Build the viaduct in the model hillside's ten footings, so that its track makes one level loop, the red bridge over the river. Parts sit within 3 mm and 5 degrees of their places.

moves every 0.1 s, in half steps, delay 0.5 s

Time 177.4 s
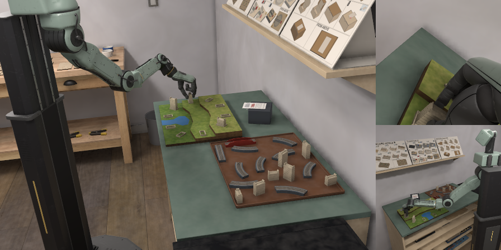C524 R482701788513599501599487506006t519539648i521574650m508554576r486552567e405646705

R496468440501510502500t500491500i499509500m500499508r500499506
R494484414499516503500t500494500m500500506r500499505
R494494399499518503500m500500506r500498505
R494498395499520503500m500500504
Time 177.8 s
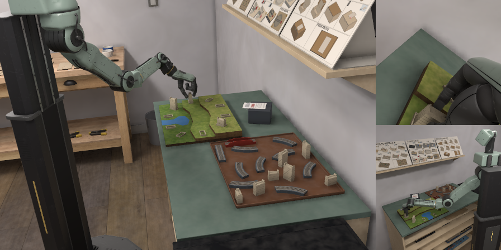C524 R482698787513599501599487506016t519532648i520581650m508553579r486551571e405647704

R494502395499520503500
R496502394499520503500
R498502394497520503500
R500504393497520503500
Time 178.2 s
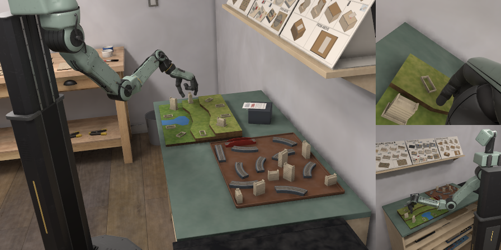C524 R480693770512599500599488496029t519522648i519590650m508552587r486549578e402657693

R500504393498520501500
R500502393498520501500
R502502393499522503500
R504504394499522503500
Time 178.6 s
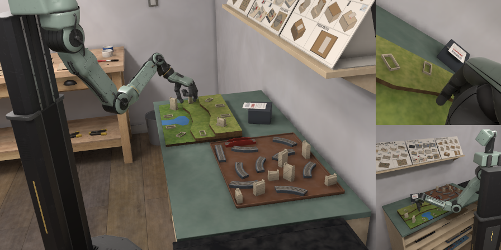C524 R479693747510599499598490481030t519522648i519590650m508552590r486548579e398666680

R507504395499520503500
R509502395499520503500
R509502395499522503500
R511504394499522503500
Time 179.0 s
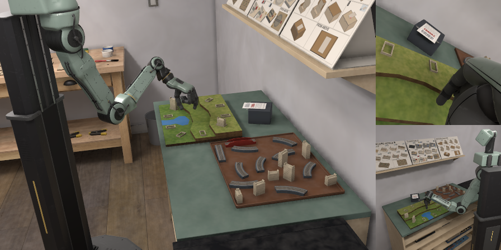C524 R479693723509600498594491466030t519522648i519590650m508552590r486548579e395672668

R513504393499522503500
R515502393498522501500
R516502397498522501500
R518502396499522503500
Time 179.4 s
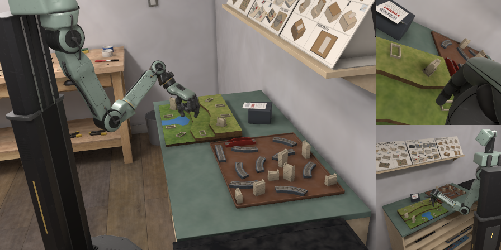C524 R481694700507600497587493452030t519522648i519590650m508552590r486548579e392675658

R520502395499520503500
R522502397500520500500
R522502397500522500500
R524502396498522501500
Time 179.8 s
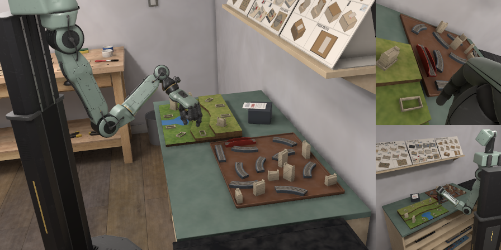C524 R484694676505600497578494438030t519522648i519590650m508552590r486548579e390677651

R527502397498520501500
R529500399500520500500
R531500398500522500500
R531502398498522501500
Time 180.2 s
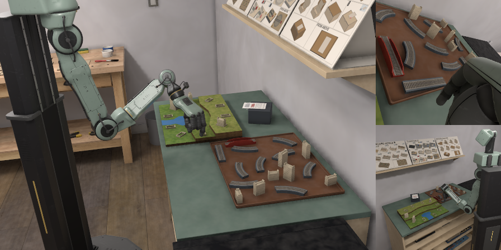C524 R488695653503600497568496426030t519522648i519590650m508552590r486548579e392677646

R533502399498520501500
R533502399500520500500
R535500399499520498500
R537500398499520498500
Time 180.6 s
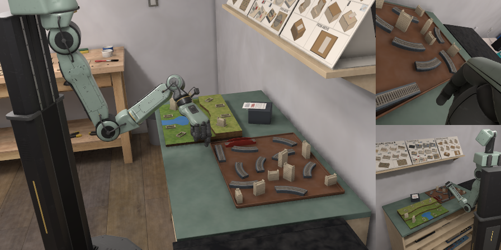C524 R495695630501600498555498417030t519522648i519590650m508552590r486548579e397676642

R538500400500520500500
R538500402500520500500
R540502401500520500500
R540502401499518498500
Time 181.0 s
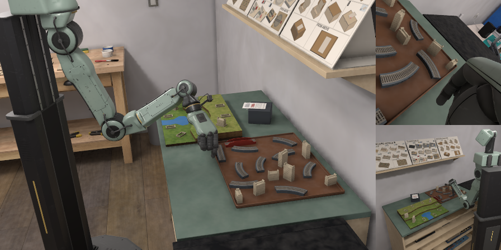C524 R502695608501600498542498409030t519522648i519590650m508552590r486548579e406673637

R540502401499518498500
R541502403500518500500
R541506410500518500500
R536510422497516499500
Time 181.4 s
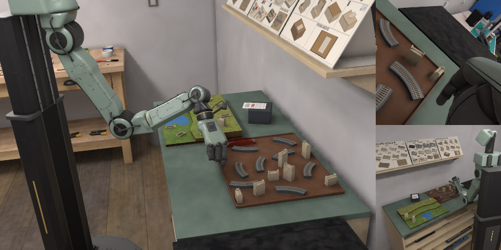C524 R510696586499600500527500404030t519522648i519590650m508552590r486548579e418667629

R528518441497510499500
R519522460499506498500
R509514481
R503504495
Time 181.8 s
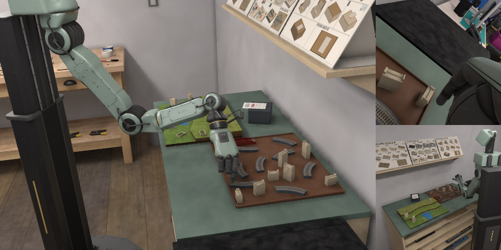C524 R519697565499600501514501401030t519522648i519590650m508552590r486548579e431658619

hold
hold
R499526498497502499500
R499548498
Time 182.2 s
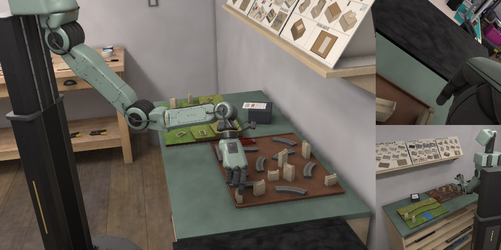C524 R523701555499600501508501400030t519522648i519590650m508552590r486548579e436652614

R500544500
R500524500
R498510501
hold
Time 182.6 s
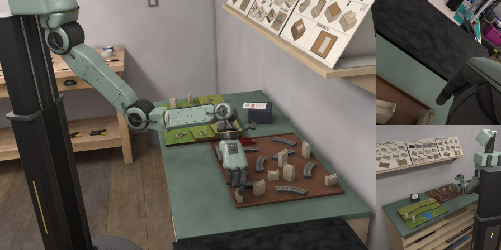C524 R523703555500600500508500400030t519522648i519590650m508552590r486548579e436652614

R500500500
hold
Rt500502500i500498500
Rt500505500i500495500
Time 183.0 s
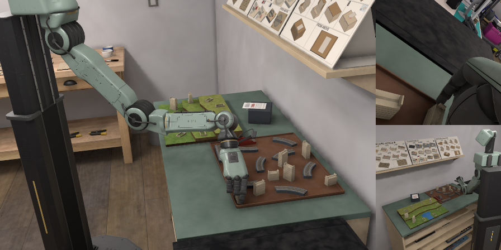C524 R523709555500600500507500400030t519522648i519590650m508552590r486548579e436653614

Ri500495500
Rt500504500i500495500
Rt500503500i500495500
Rt500503500i500495500
Rt500503500i501495500
Rm500500499
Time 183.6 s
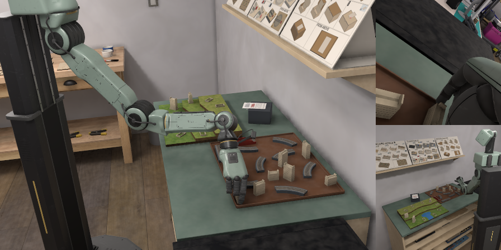C524 R523709555500600500507500400025t519525648i520587650m508552590r486548579e436653614

Rt501508499i501492498m500500497r500501497
Rt501512498i501488497m500499496r500500496
Rt501512497m500500496
Rt501514497i502487497m500500496r500500497
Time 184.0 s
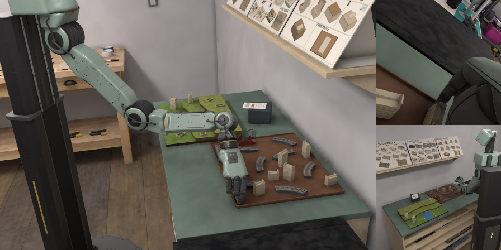C524 R523709555500600500507500400021t519528649i520583650m508552590r486548579e436653614

Rm500500496r500500497
Rm500500496r500501497
Rm500500496r500501497
R500496500
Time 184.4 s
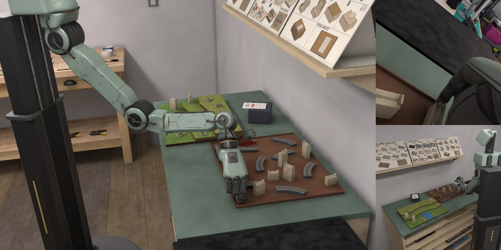C524 R523709555500600500507500400019t519528649i520581650m508552586r486549576e436653614

R501472502m500500496r500501497
R504446507
R514430525500494500500m500501498r500501497
R524426545500486500500
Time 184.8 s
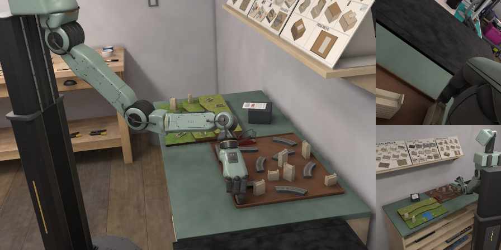C524 R523709555500600500507500400019t519529648i520581650m508552581r486549573e436653614

R534440569500480500500m500502499r500501498
R540460586500474500500
R543478596501472502500
R541490598501472502500
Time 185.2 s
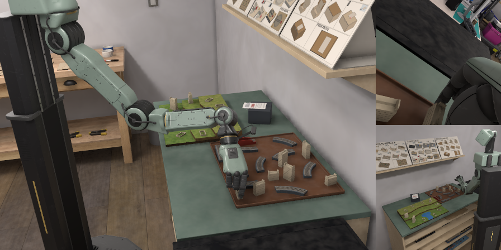C524 R524701557500600500508500400019t519529648i520581650m508552577r486550569e436652615

R537496599500472500500
R532498601502472499500
R528500604502472499500
R527500605500472500500
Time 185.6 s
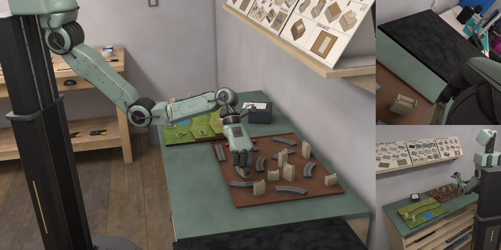C524 R532690573501600499525499403020t519529648i520581650m508554576r486551567e439652622

R522500604500472500500
R518498605502472499500
R514498605502472499500
R512498605502472499500
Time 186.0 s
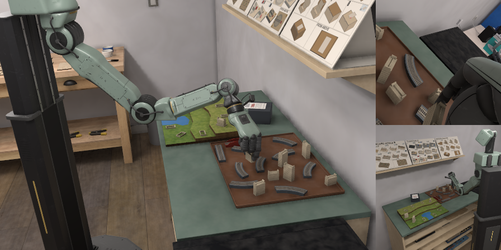C524 R540689596500600499545499411020t519529648i520581650m508554576r486551567e439653631

R508500606502472499500
R504500608500472500500
R500500607500472500500
R496500606502472499500
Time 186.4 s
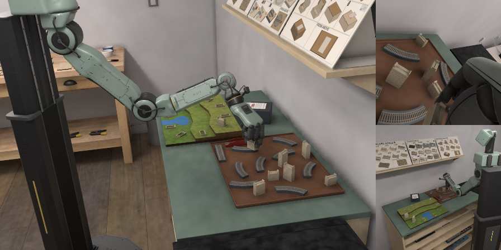C524 R544688619500600499564499423020t519529648i520581650m508554576r486551567e438654640

R493500605502472499500
R489498606502472499500
R485498607502472499500
R482500604500472500500
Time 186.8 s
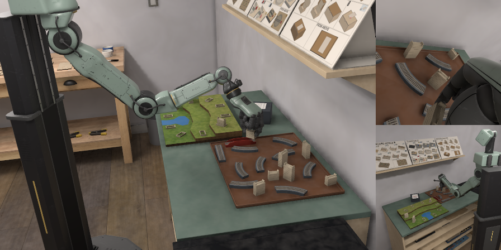C524 R546688643500600499579499438020t519529648i520581650m508554576r486551567e437654648

R480500605501472502500
R476498604503472501500
R471498601502472499500
R467500601502472499500
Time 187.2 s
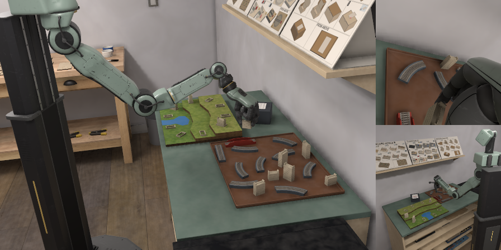C524 R544688667501600499590499457020t519529648i520581650m508554576r486551567e434655656

R464502599502472499500t502514497
R463508597500472500500
R463516589501476502500
R466522578503478501500
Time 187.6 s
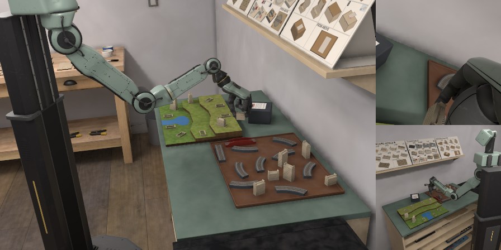C524 R539688691500600499597500478020t519529648i520581650m508554576r486551567e431655663

R476530551502484499500
R486536528502492499500
R493524511
hold
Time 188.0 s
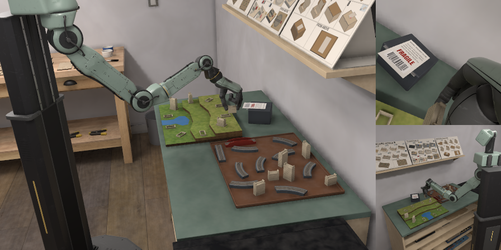C524 R531690713501600499600499499020t520529648i520581650m508554576r486551567e427656670

R499500498500500500500
hold
hold
R500500500
